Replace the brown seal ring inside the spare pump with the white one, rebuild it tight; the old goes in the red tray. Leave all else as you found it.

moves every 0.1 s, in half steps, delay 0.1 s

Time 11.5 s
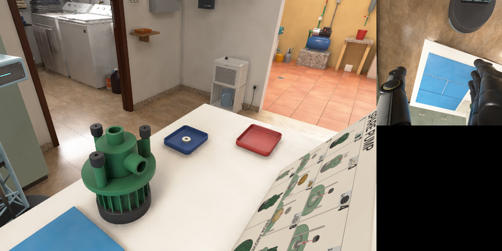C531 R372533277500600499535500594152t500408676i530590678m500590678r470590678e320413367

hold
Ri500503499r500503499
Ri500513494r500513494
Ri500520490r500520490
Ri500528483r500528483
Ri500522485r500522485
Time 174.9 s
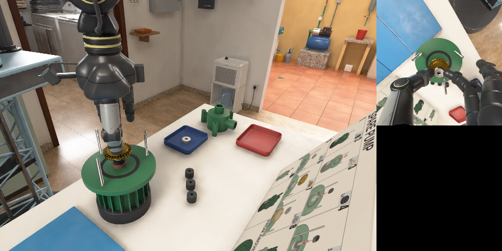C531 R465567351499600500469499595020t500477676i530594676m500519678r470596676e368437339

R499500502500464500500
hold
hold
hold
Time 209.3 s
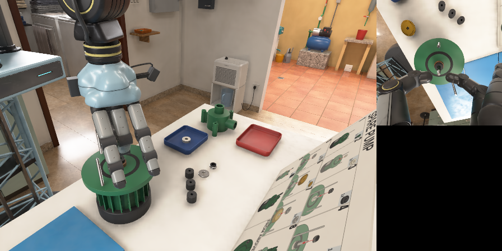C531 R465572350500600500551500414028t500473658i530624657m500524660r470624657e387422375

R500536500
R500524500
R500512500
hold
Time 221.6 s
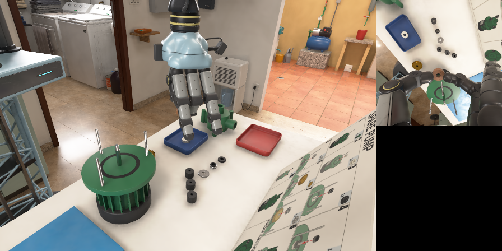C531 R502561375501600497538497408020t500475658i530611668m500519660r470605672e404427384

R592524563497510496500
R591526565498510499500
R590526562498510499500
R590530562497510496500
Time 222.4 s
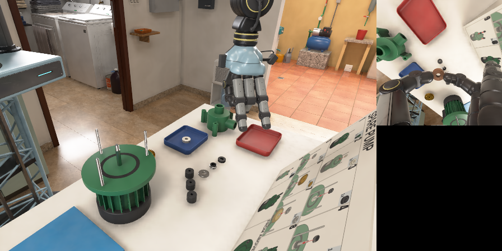C531 R540573401500600494523494403020t500475658i530611668m500519660r470605672e435450397

R583548559497510496500
R581552558499510497500
R577562552499508497500
R569570546497508496500
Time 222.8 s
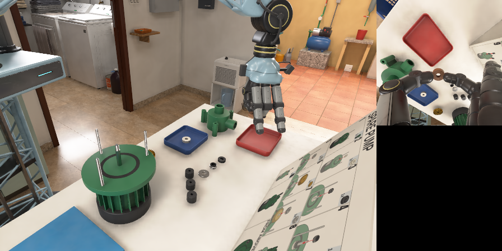C531 R557583413500600493516493402020t500475658i530611668m500519660r470605672e449468406

R554570536
R533562524499504497500
R516546508
R506528501
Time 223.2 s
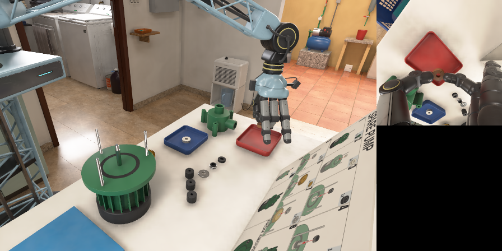C531 R567597420500600491512491401020t500475658i530611668m500519660r470605672e458487413

R503512499
hold
R498500499
hold
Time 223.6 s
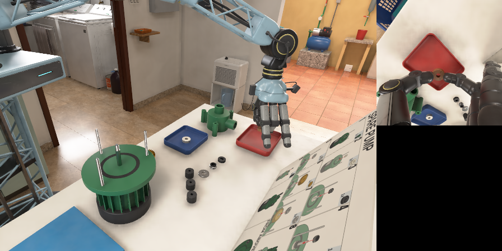C531 R568600420501600491512491401020t500475658i530611668m500519660r470605672e459490414

hold
R496510498
R493522497500502500500
R493536497
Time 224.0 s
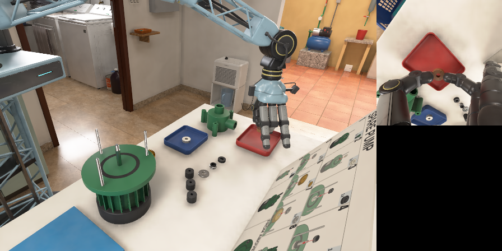C531 R567601420501600491512491401020t500475658i530611668m500519660r470605672e459490414

R496542498
R498540499
R500532500
R500520500
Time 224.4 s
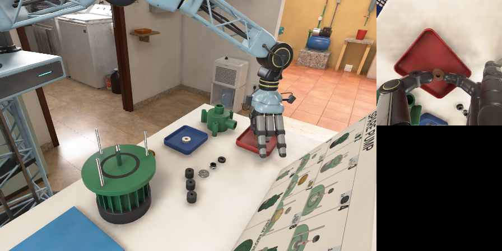C531 R567609420501600491511491401020t500475658i530611668m500519660r470605672e460493414

R500514500
hold
hold
R498502499
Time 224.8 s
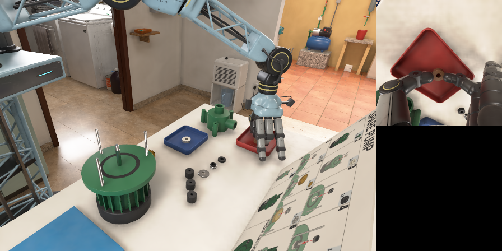C531 R567612420501600491511491401020t500476657i530611668m500519660r470605672e461495414

Re501502494
hold
hold
Rt500502500i500499500m500496498r500504497
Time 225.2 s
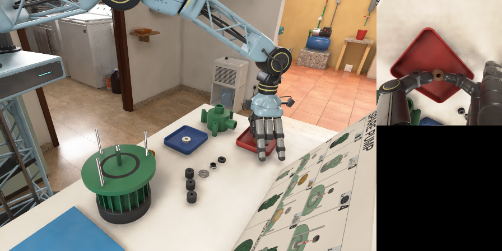C531 R566612420501600491511491401020t500476657i530611668m500519660r470605672e461495413

Rt500501500i500500499m500499499r500502499
R500500500500498500500t500499500i500501499m500501500r500501500
hold
Rt500498500i500505497m500501500
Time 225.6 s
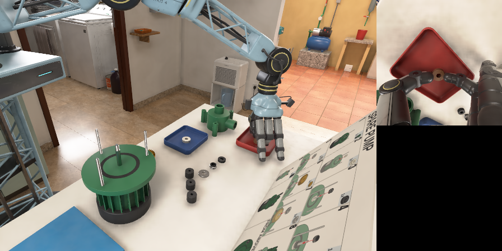C531 R566612420501600491512491401021t500476657i530606671m500520660r470605672e461495413

R500498500t500498500m500502500r500499501
R500490500t500496500i500505497m500504500r500502499
R500478500500502500500t500495500i500508494m500507500r500509494
R498460499t500497500i500510492r500514490
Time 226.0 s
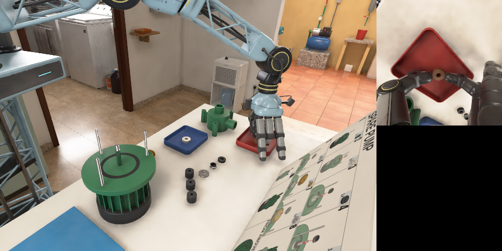C531 R567611420501600491512491401026t500473657i530611668m500522660r470607671e461495413

R492446498500502500500i500510492
R470440499t500500501i500509493r500510492
R441444499502502501500i500509493r500505496
R415454498504504502500i500505496r500505496
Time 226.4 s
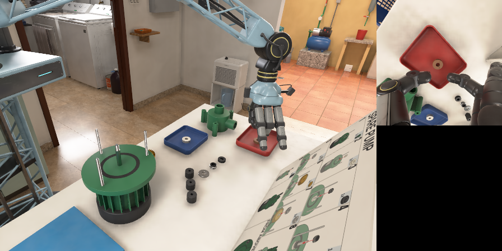C531 R562600420501600491511491401033t500471657i530620661m500527660r470620662e458486413

R397464498506506501500i500503497r500504496e445390472
R384474499506506501500e438394471
R376482497505506503500r500504496e436402477
R371494497505506503500r500503497e438416482
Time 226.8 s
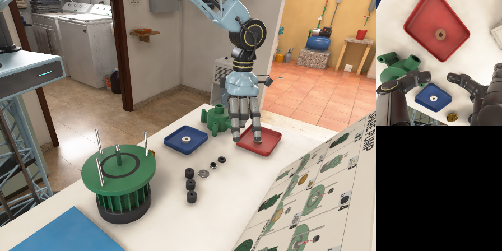C531 R541593419502600495507495400033t500471658i530624658m500527660r470621660e446463408

R371502497505506503500e440426483
R378514496505506503500e448442484
R389522497505506503500r500503497e459456488
R412532499e477476492
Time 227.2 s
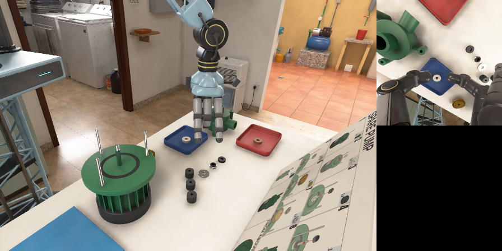C531 R515595419501600498502498400033t500471658i530624657m500527660r470620661e433446405

R439536498503502504500r500503497
R467532500r500503497
R487522500r500503497
R497510501r500503497
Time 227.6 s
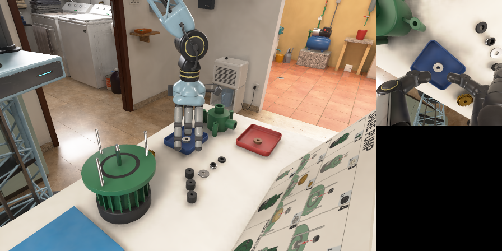C531 R504601419500600500501500400033t500471658i530624657m500527660r470618663e430443404

Rr500503497
hold
Rr500505496
R500500500r500506495
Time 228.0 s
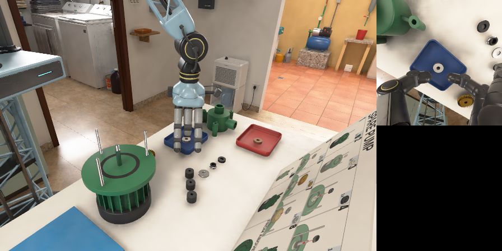C531 R503602419500600500501500400033t500471658i530624657m500527660r470615665e431444404

R500510500
R497522501r500505496
R497534501r500505496
R498538499r500505496
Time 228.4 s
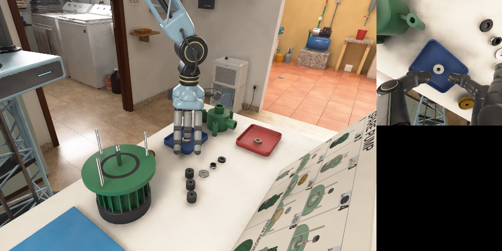C531 R503605419500600500501500400033t500471658i530624657m500527660r470620661e432445404

R500534500r500503497
R500526500
R500512500
hold
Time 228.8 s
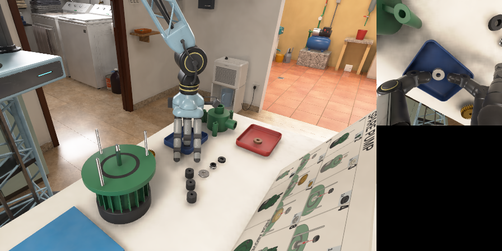C531 R503612419500600500501500400033t500471658i530624657m500527660r470624658e436449404

hold
Rt500501500m500499500
Rt500505500m500495500
hold
Rm500495500
Rt500503500m500495500
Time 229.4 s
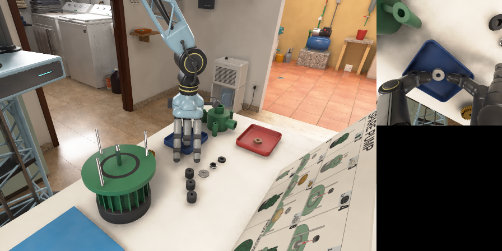C531 R503612419500600500501500400027t500474658i530624657m500524660r470624657e436450405

Rt500503500m500495500
Rt500498500m500499500
Rt500500498i500499501m500497498r500499501
Rt500502498i500493506m500495497r500493506
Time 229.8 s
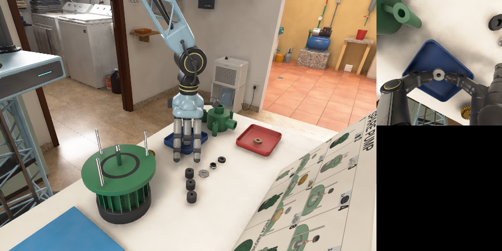C531 R503612419500600500501500400022t500475659i530624657m500521661r470624657e436450405

R500496500t500502498m500496498
R500486500t500503499i500492506m500495499r500492506
R500476500i500492506r500492506
R500470500i500492506m500495498r500492506
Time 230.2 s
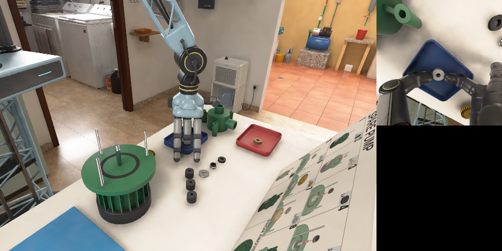C531 R503611419500600500501500400022t500475658i530618663m500520660r470618663e436449405

R498452499t500504499i500492505r500492505
R498430499i500492505r500492505
R495408491500498500500i500493504r500493504e447448486
R489398482500496500500i500493504r500492504e437444479
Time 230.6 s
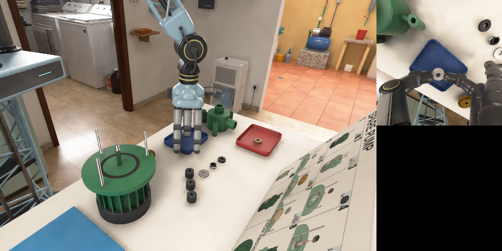C531 R503601419500600500501500400021t500475658i530608669m500519660r470608669e430443405

R483396466500494500500
R476398456502492501500
R470406446501488503500
R465416433501484503500
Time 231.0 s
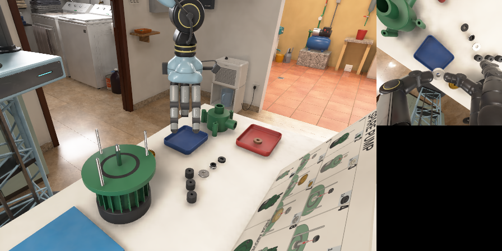C531 R500580413501600500505500400021t500475658i530601673m500520660r470600673e416431401

R459428426501482503500
R455438417499482502500
R451448411500482500500
R450458408502480501500e438476467
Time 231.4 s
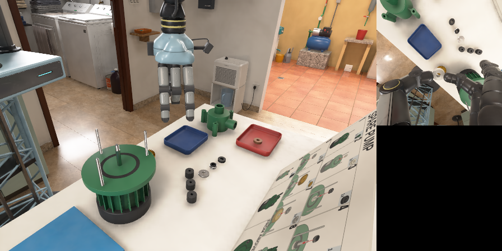C531 R492564398501600500517500401021t500475658i530601673m500520660r470600673e401422396

R447468405501480503500e445482466
R447478400499478502500e453486469
R446486402499478502500
R446494402499478502500
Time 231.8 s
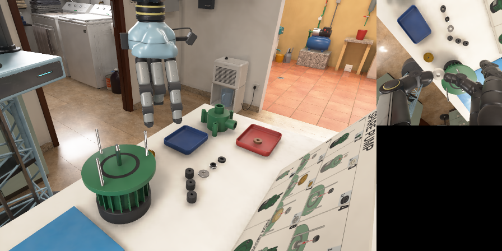C531 R481557378501600500532500405021t500475658i530601673m500520660r470600673e389418389

R448506403500480500500
R450516408500480500500
R458526425499484502500
R470532446499488502500
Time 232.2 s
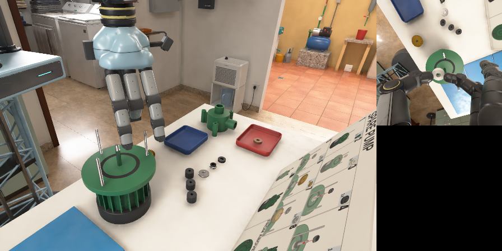C531 R470557358501600500546500411021t500475658i530601673m500520660r470600673e382417383

R485530471
R493520488
R497510496
hold
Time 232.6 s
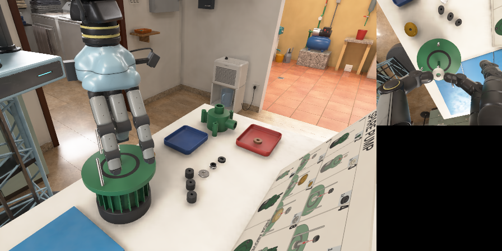C531 R466563350500600500551500414021t500475658i530601673m500520660r470600673e383419379

hold
hold
R501508503
R499516502
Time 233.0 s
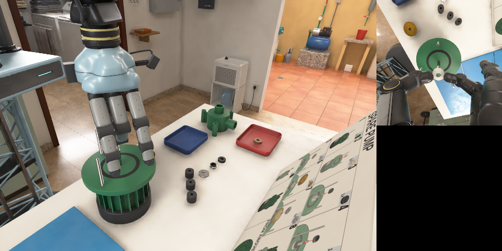C531 R466564350500600500551500414021t500475658i530601673m500520660r470600673e383419378

R499520502
R500520500
R500520500
R500518500
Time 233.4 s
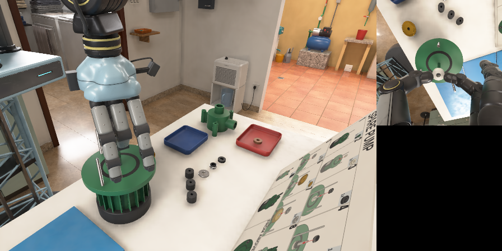C531 R466568350500600500551500414021t500475658i530601673m500520660r470600673e385420377

R500520500e505508485
R500524500e508510484
R499528497
R500528500
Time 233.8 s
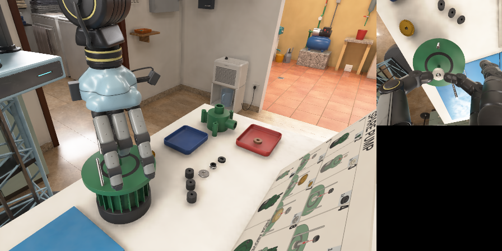C531 R466573350500600500551500414021t500475658i530601673m500520660r470600673e387422375

R499526502
R500526500
R500528500
R500528500
